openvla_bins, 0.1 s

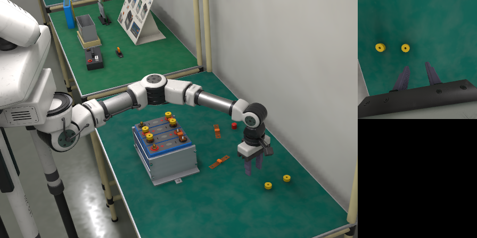R 259 172 1622, 7 82 56, -78 40 -48, 40. Base. Camera 1160, -8 -82 -57

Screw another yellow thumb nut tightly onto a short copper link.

137 134 128 127 118 123 94 128 128 128
